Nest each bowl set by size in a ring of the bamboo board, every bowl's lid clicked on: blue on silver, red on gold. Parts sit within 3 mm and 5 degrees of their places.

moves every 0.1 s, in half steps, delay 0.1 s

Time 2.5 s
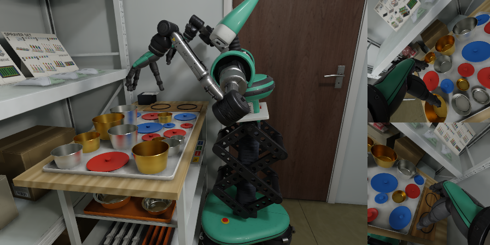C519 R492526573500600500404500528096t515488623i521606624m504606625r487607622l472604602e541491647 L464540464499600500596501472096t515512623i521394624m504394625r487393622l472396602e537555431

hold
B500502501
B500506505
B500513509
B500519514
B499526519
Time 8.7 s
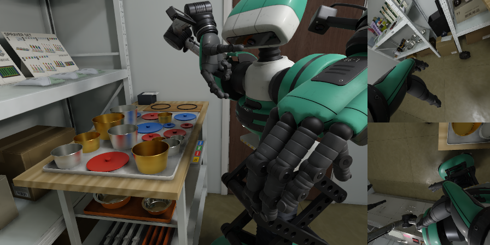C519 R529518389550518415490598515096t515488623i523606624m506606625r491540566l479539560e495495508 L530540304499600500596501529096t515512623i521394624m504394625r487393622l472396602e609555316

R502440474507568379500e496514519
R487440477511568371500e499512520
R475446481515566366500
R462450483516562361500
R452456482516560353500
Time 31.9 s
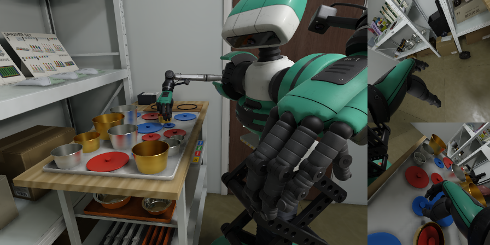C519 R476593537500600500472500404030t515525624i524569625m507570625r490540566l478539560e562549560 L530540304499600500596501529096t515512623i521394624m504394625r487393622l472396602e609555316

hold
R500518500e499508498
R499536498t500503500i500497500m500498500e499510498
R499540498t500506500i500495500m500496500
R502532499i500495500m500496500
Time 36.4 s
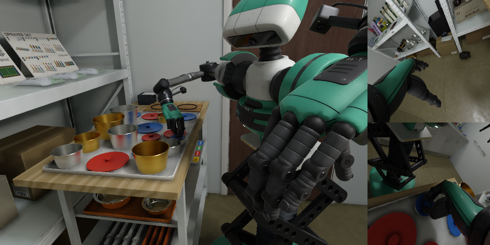C519 R489596481499600500548501412013t515531624i524558625m506560624r490543556l478541551e532540559 L531540304499600500596501529096t515512623i521394624m504394625r487393622l472396602e609555316

Ri498493498
R499520503
R499514503
R498484501
R497448499
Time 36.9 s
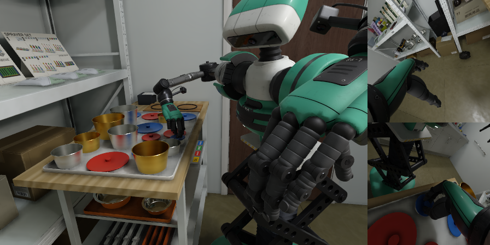C519 R489595481500600501548501412013t515532624i524558626m506560624r490543556l478541551e532540559 L530540304499600500596501529096t515512623i521394624m504394625r487393622l472396602e609555316

R497416495500506500500t502515496i499492497
R500408490500514500500t501512497m500495498
R495434472500518500500t501514496m500494498
R486466451500522500500t502515496
R475492425500528500500t502514496i498493498
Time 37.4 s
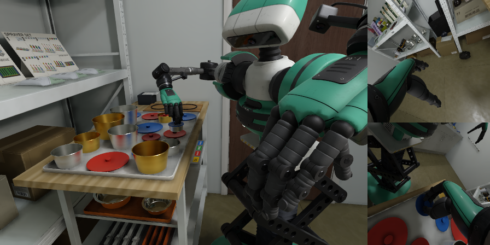C519 R487578476499600500537500407013t514532624i524558625m506561625r490543556l478541551e530538558 L531540305499600499596501529096t515512623i521394624m504394625r487393622l472396602e609555316

R470504409500534500500t502512497i498494498m500495498
R475512418500532500500t502513496i498493497m500494497
R484516441500524500500t502515495i498492497
R491514470498514501500
Rt502515496
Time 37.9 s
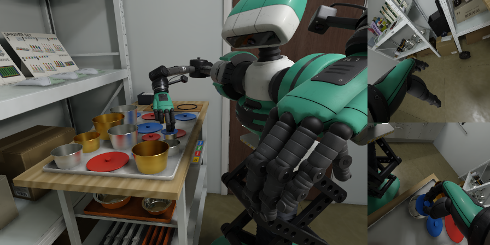C519 R482580459501600501516500401013t515532624i524558625m506561625r490543556l478541551e518534553 L530540304499600500596501529096t515512623i521394624m504394625r487393622l472396602e609555316

Rt502512497i499493498m500495498
Rt502510497i499494498
hold
hold
hold
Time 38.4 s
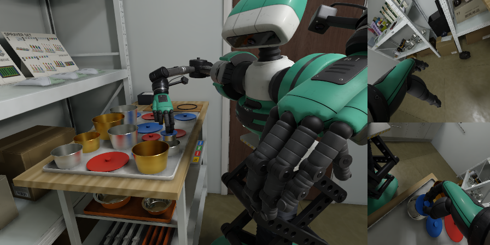C519 R482580459500600500515500401013t515531624i524558625m507561625r490543556l478541551e518534553 L530540304499600500596501529096t515512623i521394624m504394625r487393622l472396602e609555316

R501520502
R503540501
R503554501
R500554500
R500544500
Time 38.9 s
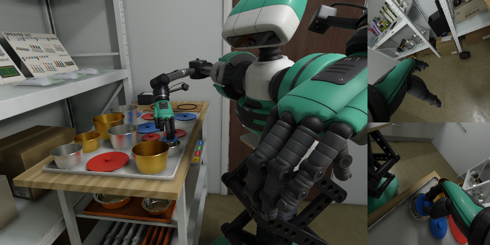C519 R482590459500600500515500401013t515531624i524558625m507561625r490543556l478541551e518536553 L530540304499600500596501529096t515512623i521394624m504394625r487393622l472396602e609555316

R500530500t502512497i499494498
R500514500t502511497
R500504500
hold
hold
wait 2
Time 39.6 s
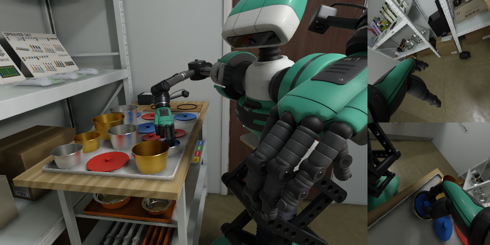C519 R482594459500600500515500401013t515531624i524558625m507561625r490543556l478541551e517537553 L530540304499600500596501529096t515512623i521394624m504394625r487393622l472396602e609555316

hold
R500500500
Rt501508498i499496499m500497499
R498502501t500503500i500499500m500499500
R500504500t500499500i500501500m500501500
Rt500499500m500501500
Rt500498500i500502500m500502500
Rt500498500i500503500m500503500
R500500500t500494500i500509500m500506500r500499501l500499501
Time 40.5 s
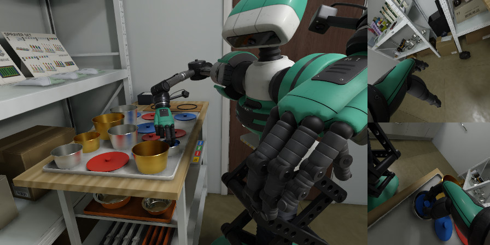C519 R482595459500600500515500401017t515529624i524560625m507563625r490543556l478541551e517537553 L530540304499600500596501529096t515512623i521394624m504394625r487393622l472396602e609555316

R500488500t500493500i500511500m500504500r500499502l500499504
R498470501t500494500i499510500m500503500r500498506l500499503
R500446500t500499500i499503500r500499504l501499505
R501432502t500502500i500499500r500499507l501499504
R503438501r500499505l501499504
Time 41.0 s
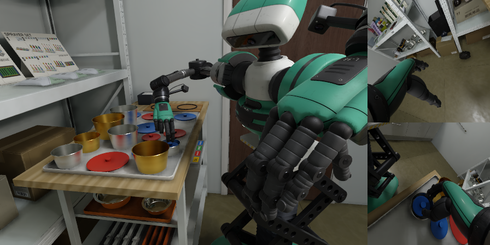C519 R482585459500600500515500401030t515524625i524570625m507568625r490541562l478539557e518535554 L530540304499600500596501529096t515512623i521394624m504394625r487393622l472396602e609555316

R500454500i500498500r500499503
R500474500502500499500r500500501
hold
Rr500500501
hold
